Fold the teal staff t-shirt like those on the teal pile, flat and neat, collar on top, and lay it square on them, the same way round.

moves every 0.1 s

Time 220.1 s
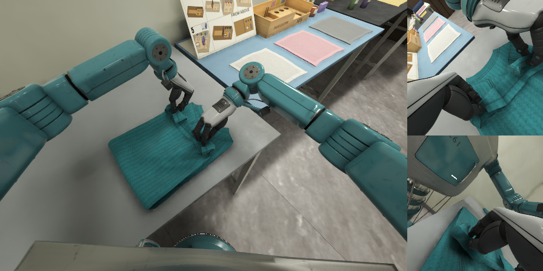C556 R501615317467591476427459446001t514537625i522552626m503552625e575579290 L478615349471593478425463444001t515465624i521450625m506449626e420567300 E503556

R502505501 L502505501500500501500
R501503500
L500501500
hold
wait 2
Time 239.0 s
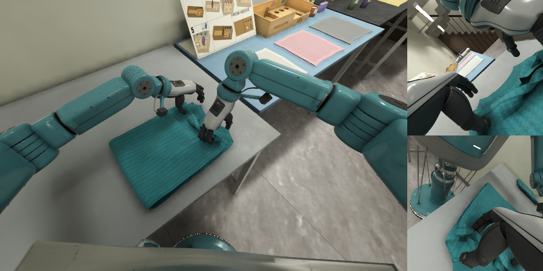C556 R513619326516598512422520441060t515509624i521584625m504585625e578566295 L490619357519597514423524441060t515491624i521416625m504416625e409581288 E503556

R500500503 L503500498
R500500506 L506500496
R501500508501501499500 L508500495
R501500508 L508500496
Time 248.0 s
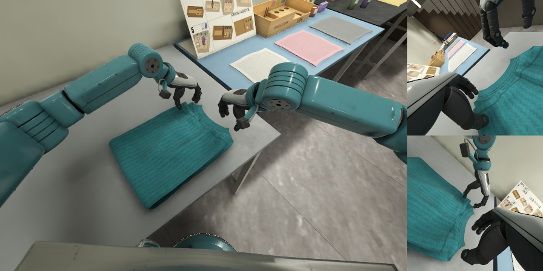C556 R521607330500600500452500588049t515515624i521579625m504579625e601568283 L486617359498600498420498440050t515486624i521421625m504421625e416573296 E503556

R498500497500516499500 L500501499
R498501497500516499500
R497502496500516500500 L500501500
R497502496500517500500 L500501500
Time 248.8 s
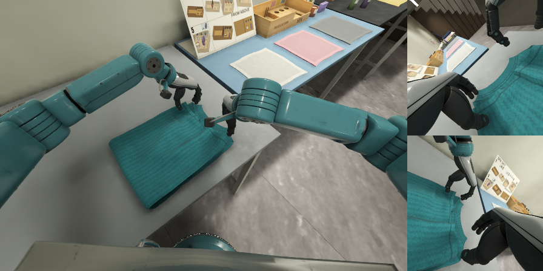C556 R519608327500600500498500600049t515515624i521579625m504579625e590573287 L486618358497600498420496441050t515486624i521421625m504421625e417573296 E503556

R497504497500516500500e484503505 L500501499499500500500
R497504496500516500500
R496503497500516500500 L501501499
R496504497500516500500
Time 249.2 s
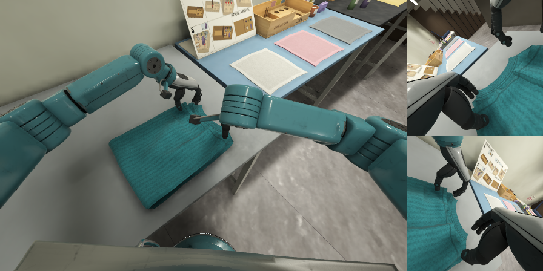C556 R518610326500600500521500598049t515515624i521579625m504579625e583576289 L486619358497600497420495441050t515486624i521421625m504421625e417573296 E503556

R497503497500516500500 L501501500500500501500
R497504497499514500500e486500505
R497505498498511500500e490493507 L500500500
R497505499498508500500e492493505
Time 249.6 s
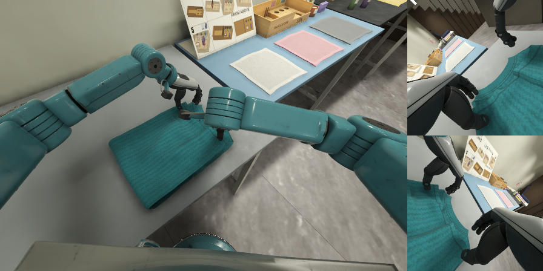C556 R516612325500600499541501591049t515515624i521579625m504579625e577576291 L486619358496600497420495441050t515486624i521421625m504421625e417573296 E503556

R497505498498507501500e494496503 L500500500
R497507498498507501500e494498502
R497508499497506501500e494499502 L500501500499500500500
R497508500497506501500e495499502 L500501500
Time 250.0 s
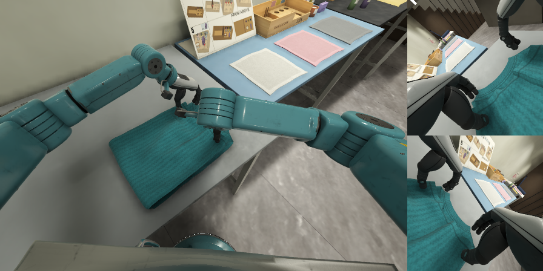C556 R515615324498600496550505587049t515515624i521579625m504579625e575575292 L486619358496600496420494441050t515486624i521421625m504421625e417573296 E503556

R497508499498506502500e495500502
R498505499499504501500e497500501
hold
hold
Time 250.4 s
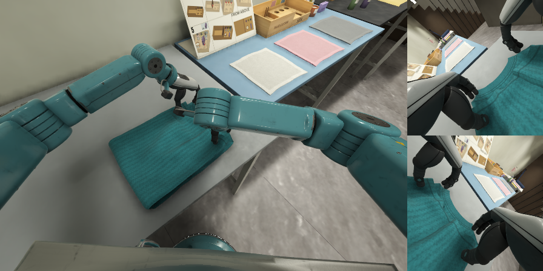C556 R514617324497600494555507583049t515515624i521579625m504579625e573575292 L486619358496600496420494441050t515486624i521421625m504421625e417573296 E503556

hold
hold
R500503500 L500502500
R500505500e501496501 L500503500
R500507501e502494502 L500505500500500501500
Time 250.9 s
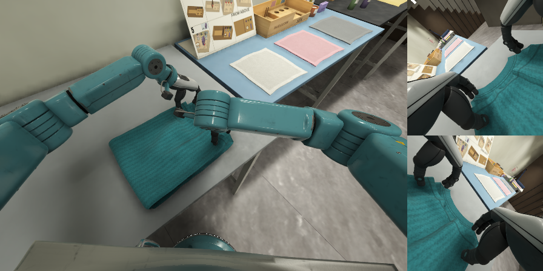C556 R514618324497600494555507583049t515515624i521579625m504579625e573574292 L486620358496600496420494441050t515486624i521421625m504421625e418573296 E503556

R500508501500500501500e502495502 L500505500
R499509500e502497501 L500506500
R500508500e501497501 L500505500501499500500
R500507500e500496502 L500505500
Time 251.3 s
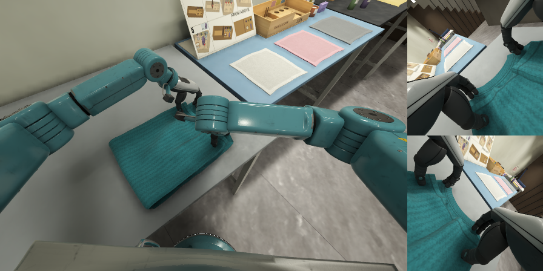C556 R514622324496600494554508584049t515515624i521579625m504579625e574573293 L486622358495600497420494440050t515486624i521421625m504421625e418574296 E503556

R500506500e500496502 L500504500
Re500497501
R500501500
hold
L500501500
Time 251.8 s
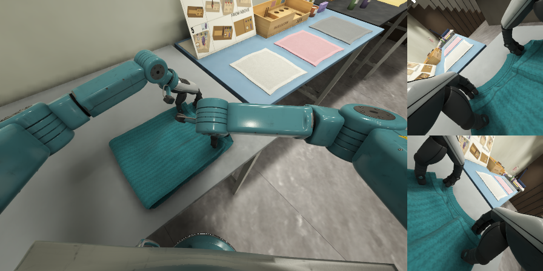C556 R514623324496600494554508584049t515515624i521579625m504579625e574572294 L486623358495600497420494440050t515486624i521421625m504421625e418574296 E503556

hold
hold
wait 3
R500502500 L500501500
R500503500 L500503500
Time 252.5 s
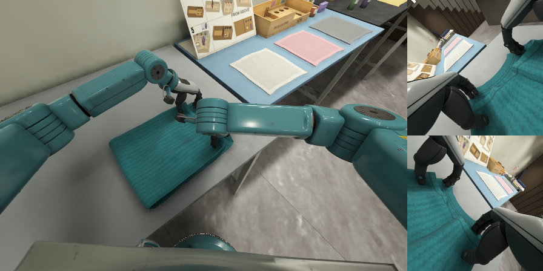C556 R514623324496600494554508584049t515515624i521579625m504579625e574572293 L486623358495600497420494440050t515486624i521421625m504421625e418575296 E503556

R500504499 L500504499
R499503499 L500504499
R499503500 L500503500
R500504500 L499503500
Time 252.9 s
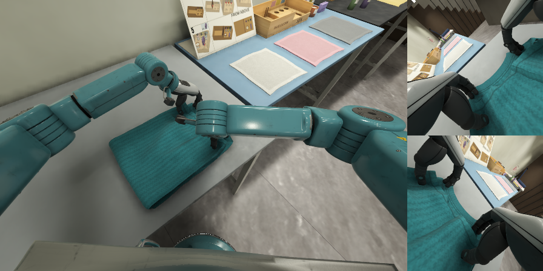C556 R514624324496600494555508583049t515515624i521579625m504579625e574572293 L486624358495600497420494440050t514486624i521421625m504421625e418575295 E503556

Rt500499500 Lt501500501
L500503500
R500503500t500499501i500501500m500501500
hold
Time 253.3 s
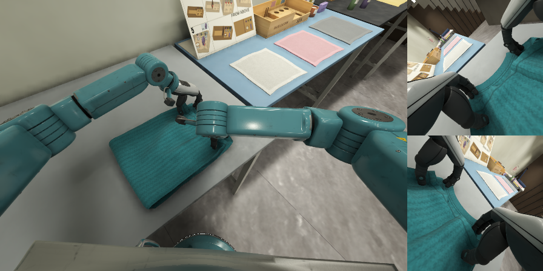C556 R514625324496600494554508584049t515514624i521579625m504579625e574573293 L486625358495600497420494440050t514486625i521421625m504421625e418575296 E503556

Lt502500500
hold
Ri501501500
hold
hold
Rt501498500i500501500
Lt502500500
Rt501498499
Ri500502500 Li500500501
Rm500501501
Rt501499500
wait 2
Rm501501500 Li501499499
Rt501500501
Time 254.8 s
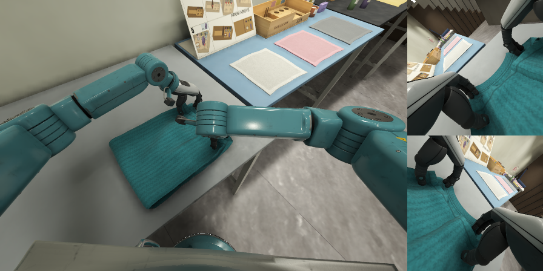C556 R514625324496600494554507584050t515514624i521580625m504579625e574573293 L486625358495600497420494440050t515486624i521421626m504421625e418575296 E503556

hold
L500503500499500501500i500499500
Rm500501501 L500504500498500502500t502500500
R500504500i500501500 L500504500498500502500
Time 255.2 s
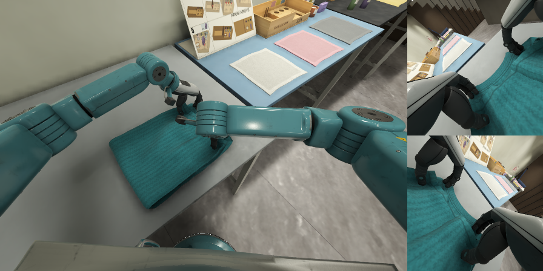C556 R514625324496600494554508584050t515514625i521580625m505579625e574573293 L486625358493600496420492440050t515486624i522421625m504421625e419575296 E503556

Rm499501500 L500504500498500502500
Rm499501500
Ri500500501 Li499499500
R500503499 Li499499501m500499501
